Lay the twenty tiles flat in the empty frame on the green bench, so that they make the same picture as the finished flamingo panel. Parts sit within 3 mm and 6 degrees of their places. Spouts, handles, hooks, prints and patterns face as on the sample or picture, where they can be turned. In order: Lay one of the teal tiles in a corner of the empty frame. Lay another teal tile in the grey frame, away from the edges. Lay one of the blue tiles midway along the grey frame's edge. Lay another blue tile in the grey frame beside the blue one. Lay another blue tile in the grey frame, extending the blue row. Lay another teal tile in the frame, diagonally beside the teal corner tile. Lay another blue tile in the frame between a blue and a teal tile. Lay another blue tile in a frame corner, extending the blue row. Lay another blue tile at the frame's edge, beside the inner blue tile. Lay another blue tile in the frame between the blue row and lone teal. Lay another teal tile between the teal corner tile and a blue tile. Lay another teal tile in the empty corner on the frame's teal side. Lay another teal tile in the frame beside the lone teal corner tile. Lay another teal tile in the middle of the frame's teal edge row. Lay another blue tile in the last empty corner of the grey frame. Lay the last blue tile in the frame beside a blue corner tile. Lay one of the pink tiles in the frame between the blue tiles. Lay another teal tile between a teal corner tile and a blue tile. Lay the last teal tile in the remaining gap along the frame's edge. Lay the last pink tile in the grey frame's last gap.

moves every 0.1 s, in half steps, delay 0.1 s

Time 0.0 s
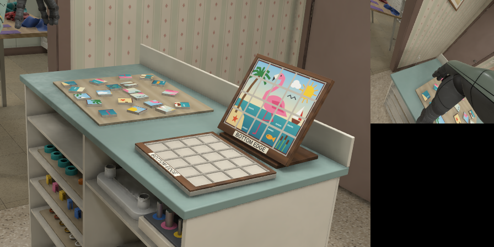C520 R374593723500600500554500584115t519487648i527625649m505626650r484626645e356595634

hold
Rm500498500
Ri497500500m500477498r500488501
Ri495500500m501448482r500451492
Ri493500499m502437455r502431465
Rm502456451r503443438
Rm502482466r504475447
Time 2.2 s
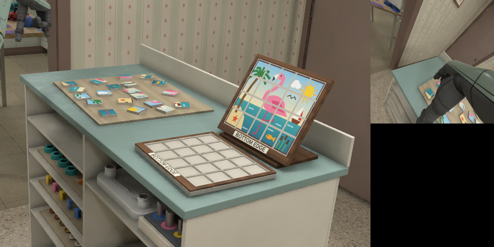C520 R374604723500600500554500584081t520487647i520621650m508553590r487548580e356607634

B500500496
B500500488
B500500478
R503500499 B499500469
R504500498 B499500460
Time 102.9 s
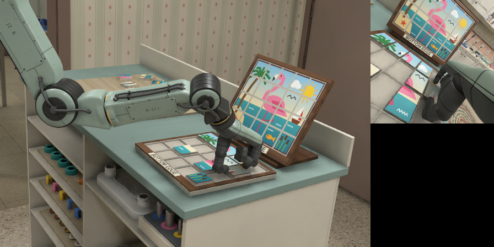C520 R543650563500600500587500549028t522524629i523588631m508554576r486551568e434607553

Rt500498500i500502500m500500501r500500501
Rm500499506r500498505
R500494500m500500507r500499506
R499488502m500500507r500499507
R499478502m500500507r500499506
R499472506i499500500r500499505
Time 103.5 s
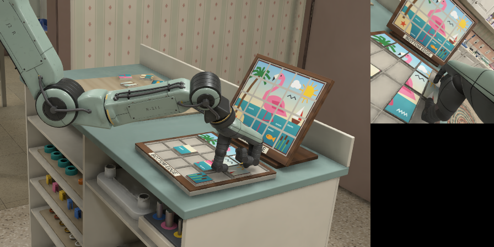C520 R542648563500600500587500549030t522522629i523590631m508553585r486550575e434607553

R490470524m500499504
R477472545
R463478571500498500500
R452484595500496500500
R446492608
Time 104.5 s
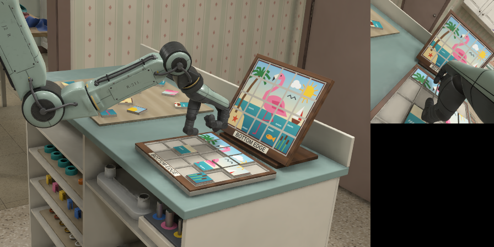C520 R521640607501600499585500553030t522522629i522590631m508552590r486549579e418613567

R442500614502496501500
R444500616502496501500
R444500616502496501500
R444500616502496501500
R441500616502496501500
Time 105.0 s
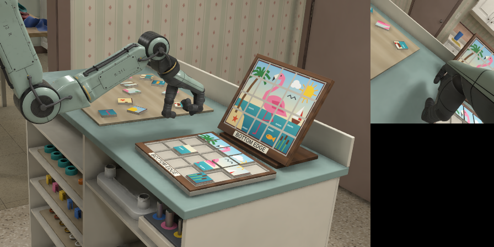C520 R504640639501600499583500555030t522522629i522590631m508552590r486549579e414613576

R442500614500496500500
R444500616500496500500
R444500616502496501500
R444498616
R442500614503496499500
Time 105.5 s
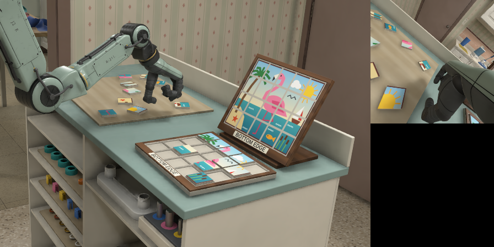C520 R488641671500600499581500558030t522522629i522590631m508552590r486549579e413610589

R441500616
R442500614500496500500
R444500616500496500500
R445506614502496501500
R446510608502496501500
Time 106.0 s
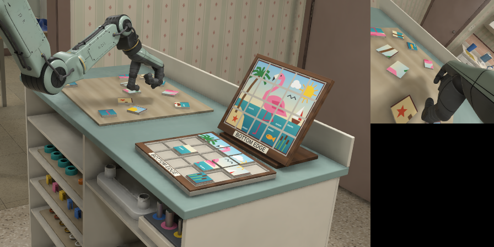C520 R472641702501600499580500561030t522522629i522590631m508552590r486549579e412601609

R452512597503496499500
R462514578
R473514556
R486512531502498501500
R494508513
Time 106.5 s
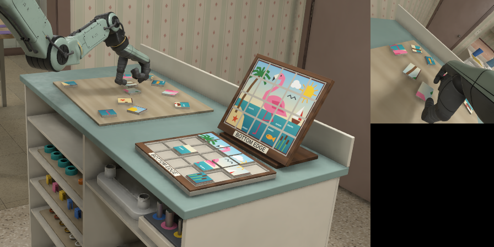C520 R461644724501600499578500562030t522522629i522590631m508552590r486549579e410592622

hold
hold
hold
R500500500
R500502500
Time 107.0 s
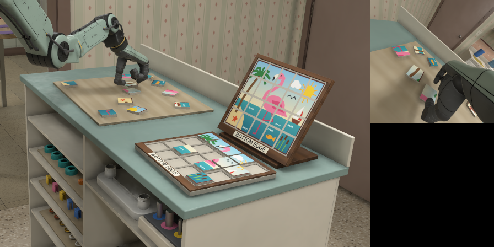C520 R460645725500600500578500563030t522522629i522590631m508552590r486549579e410592622

R500510500
R500520500
R500524500
R500522500
R499518497
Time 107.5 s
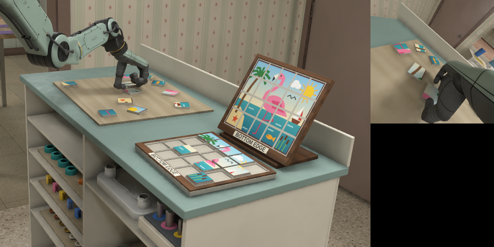C520 R460650725500600500578500563030t522522629i522590631m508552590r486549579e410592622

R500512500
R500506500
hold
hold
Rt500503500i500497500
Rt500505500i501495500
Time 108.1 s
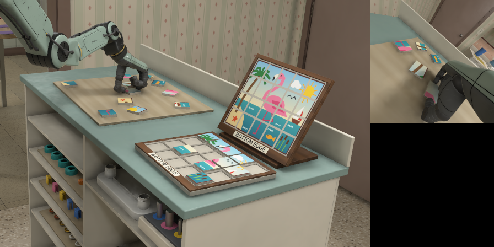C520 R460652725500600500578500563029t522523629i522589631m508552590r486549579e410592622

hold
Rt499501500i500498499
Rt500502499i501497498m500500497r500500498
Rt500504498i500495498r500500497
R500498500m500500497r500500497
R500490500m500500497r500500498
R502480497t501505499i501494499m500500497r500500498
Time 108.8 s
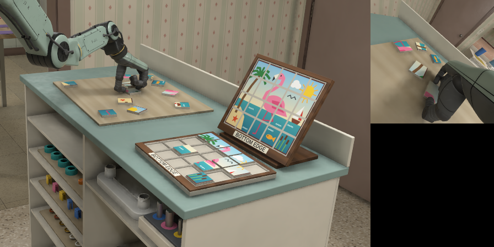C520 R460652725500600500578500563026t522525629i522588630m508552586r486549576e410592622

R503470490500498500500m500500497r500501497
R510464476500492500500
R522462452500486500500t500507498i501492498m500501497r500501498
R536468426500478500500
R547478404500470500500t500508497i501491497m500501497r500500498
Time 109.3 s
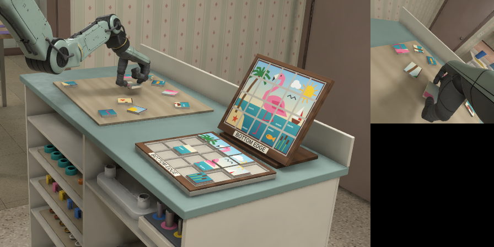C520 R464643718501600500573499569026t523525629i522587631m508553582r486550573e412599613

R552488391499466502500
R554494385499464502500t500510497i502490496m500500498r500501498
R556498382499462502500
R556502382499462502500t500511497i502488496m500500498r500501498
R557502383499462502500
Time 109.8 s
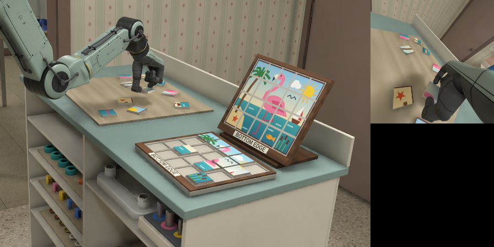C520 R478640688501600500546499589027t523525629i523587631m508553579r486551570e417608592

R557502383499462502500
R556500384499464502500m500501498r500500499
R555500383499464502500
R556500382500462500500
R557502383497462501500
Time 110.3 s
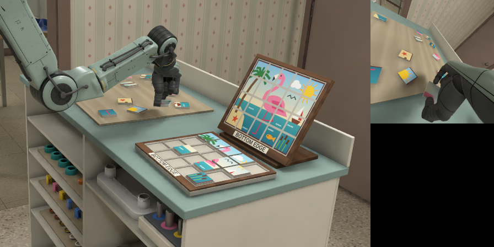C520 R493640656500600501512499599027t523525629i522587631m508554576r486551568e426608580

R557502383497464501500
R557500383499464502500
R557500383499462502500
R556504382497462501500
R554508385497464501500
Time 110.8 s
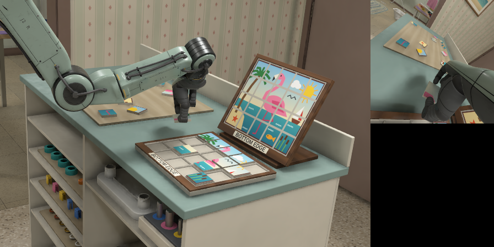C520 R509641624500600501477499597027t523525629i522587631m508554576r486551568e442602571

R551512393497466501500
R544514409497472501500
R533514431497478501500
R523512455497486501500
R512508477498492499500
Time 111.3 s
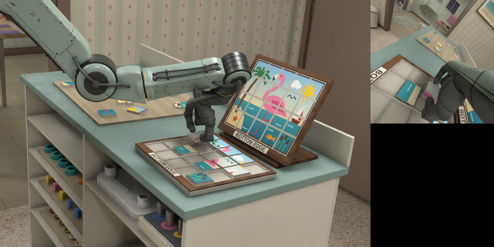C520 R520644600500600501452499588027t523525629i522587631m508554576r486551568e455592565

R505506489
hold
hold
hold
R499508502
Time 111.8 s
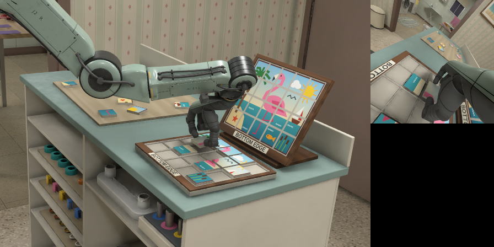C520 R521645598500600500450500587027t523525629i522587631m508554576r486551568e456592565

R499516502499498502500
R499518502
R502514501
R500512500
R500508500
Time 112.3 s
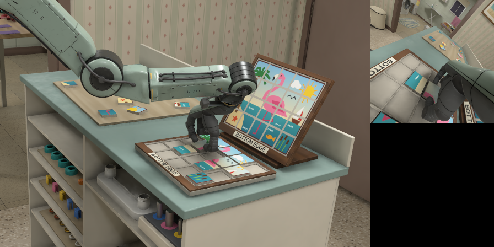C520 R521649598499600500449500586027t523525629i522587631m508554576r486551568e456591565

hold
hold
hold
Rt500506498i501494498
Rt499500500i500499500
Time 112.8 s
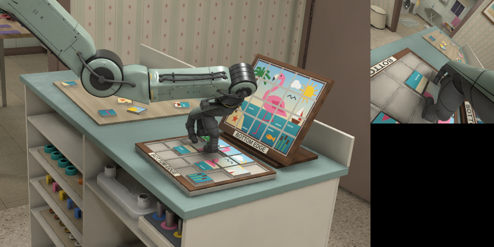C520 R521650599499600500449500586027t523525629i522587631m508554576r486551568e456591565

Rt500499500i500501500
hold
Rt500498500i500502500
Rt500498500i500502500
Rm500499503r500499503
Rm500499507r500499506
R500496500t499500499m500500507r500497508
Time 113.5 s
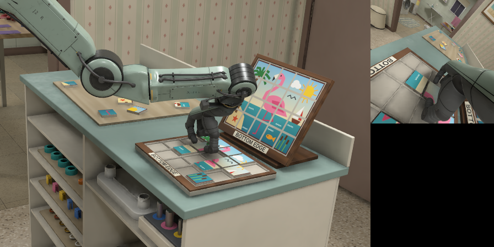C520 R521650599499600500449500586031t523522629i522590631m508554578r486550570e456591565

R500492500t499501499m500500507r500499506
R499484502m500499506r500499505
R498476503i499500499m500499505
R498472515500502500500m499500503
R495470535500504500500r500500501
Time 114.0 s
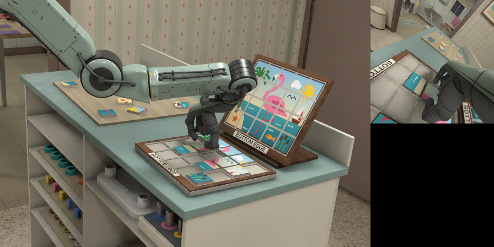C520 R521646599500600500450500586029t522523628i522590630m508552588r486548579e456591566

R490472562500508500500m500500501
R486480592500512500500
R482488613500514500500
R481496624500516500500
R480500628500518500500
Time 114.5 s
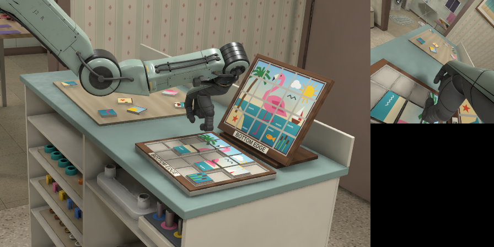C520 R518640622500600499459501591029t522523628i522590630m508553589r486548579e452593576

R480500628503518499500
R482498630503516499500
R482500630503516499500
R483502628501518498500
R480506628501518498500
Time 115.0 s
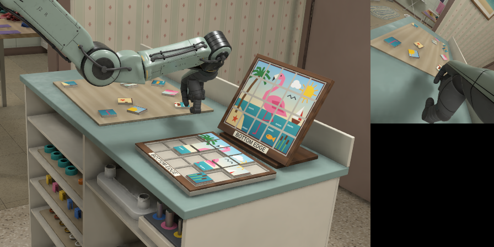C520 R512640657499600499474501596029t522523628i522590630m508553589r486548580e450590592

R482508625503516499500
R483512616503516499500
R486514599502514497500
R489514575502510497500
R493512550504506498500
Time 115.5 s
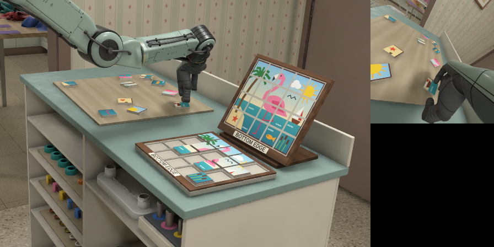C520 R507643686499600499487501599029t522523628i522590630m508553589r486548580e449583605

R499510525503504499500
R501506510
hold
hold
hold
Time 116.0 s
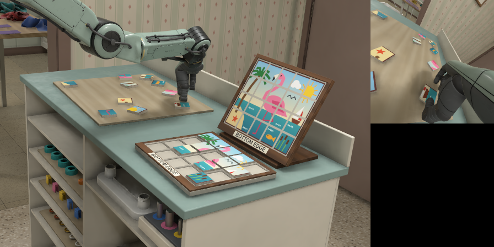C520 R506645693499600500490500599029t522523628i522590630m508553589r486548580e449579609

R499512497
R499524497499500497500
R499526497
R501522498
R501518498
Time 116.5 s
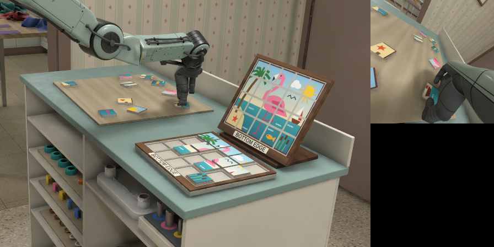C520 R506650693500600500490500599029t522523628i522590630m508553589r486548580e449579609

R500512500
hold
hold
hold
Rt500503500i500497500
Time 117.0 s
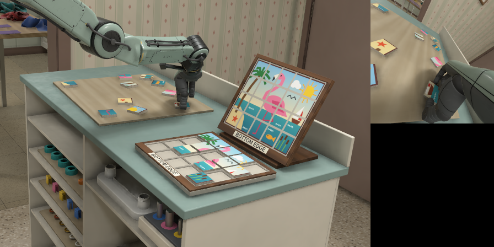C520 R506652693501600500490500599029t522523628i522590630m508553589r486548580e449579609

Rt501504500i501495500
hold
Ri500499500
Rt500504499i500497499m500500498r500500498
Rt500505499i500496499m500500496r500500497
R500498500r500500497
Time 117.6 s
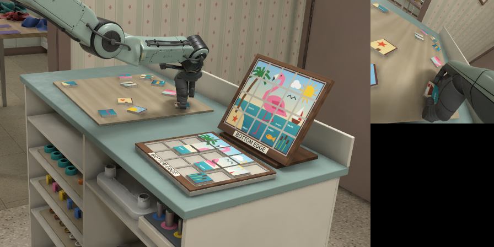C520 R506652693501600500490500599027t522525629i522588630m508553587r486548578e449579609

R500492500m500500497r500501497
R501480498500502500500
R501470494500504500500t500505499i501495499m500500498r500501498
R503466480500510500500
R507466465500520500500t500507498i501493498m500500497r500500498
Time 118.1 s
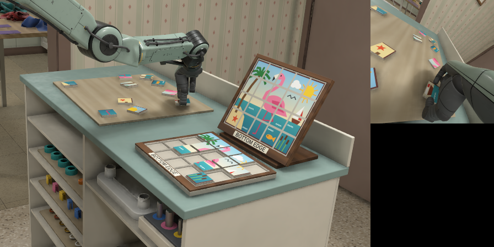C520 R507646691501600500494500600026t522525629i522588631m508553584r486550574e447583606

R508472453500528500500
R509478440500534500500t501508498i501492498m500500497r500500498
R513484428499540502500
R515490418499546502500t501510497i501491497m500501498r500501498
R518496405500554500500
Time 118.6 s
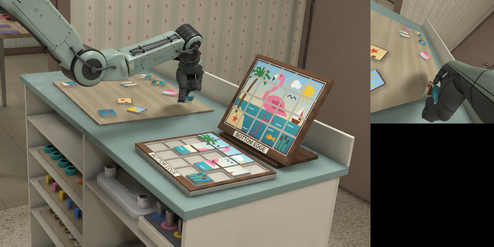C520 R510640674500600500528500596026t522525629i522588631m508553580r486550571e437598593

R518500398500558500500t501511497i502490496m500501498r500501498
R519502397497558501500
R519502397497558501500t501512497i502489496m500500498r500501498
R520502395497560501500
R520502395497560501500
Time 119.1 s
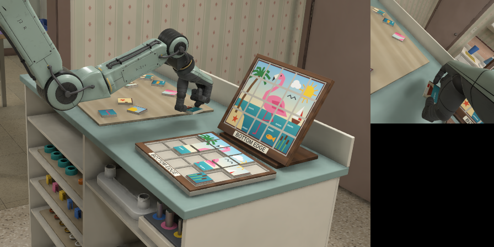C520 R515640645500600500575500566027t522525629i523588631m508554577r486552569e425609580

R521500396498560499500
R520500398498560499500
R519502397497558501500
R520502395497558501500
R521500396497560501500
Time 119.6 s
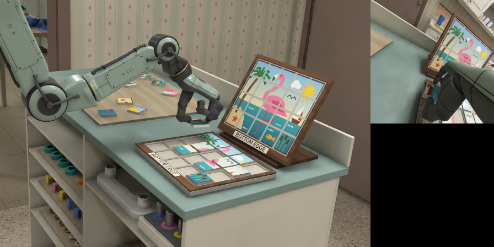C520 R520640617500600501599500516027t522525629i523588631m508554577r486552568e418613572

R520502395497560501500
R519502397497560501500
R519500397497560501500
R521500396497560501500
R521502396497558501500
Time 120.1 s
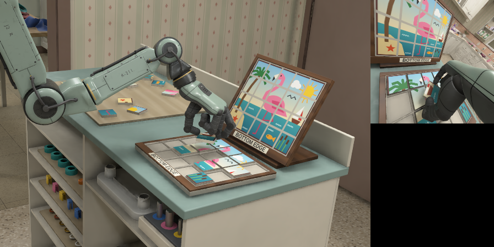C520 R526640588500600501592501460027t522525629i523588631m508554577r486552568e420612569

R521506396497558501500
R520508398497558501500
R519512404497556501500
R515516418497548501500
R512516437497536501500
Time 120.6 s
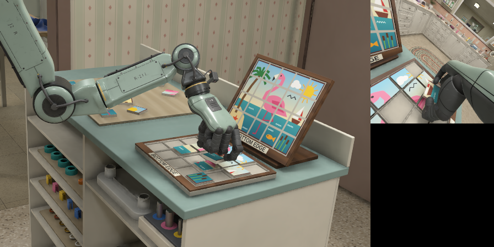C520 R531643562500600501560501420027t522525629i523588631m508554577r486552568e428610566

R509514459497524501500
R505510477497514501500
R502506492
R501502498
hold
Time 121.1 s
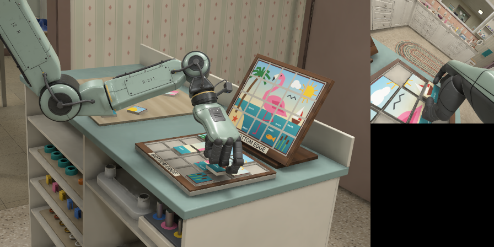C520 R532645556499600500550500413027t522525629i523588631m508554577r486552568e431608565

hold
hold
R500508500
R500514500501500498500
R500516500
R500516500
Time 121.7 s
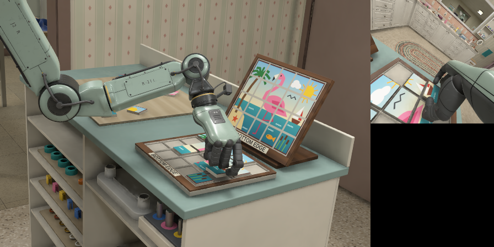C520 R532648556500600500550500413027t522525629i523588631m508554577r486552568e430609565

R500512500
R499508502
hold
hold
Rt500509497i501491497m500500499r500500499
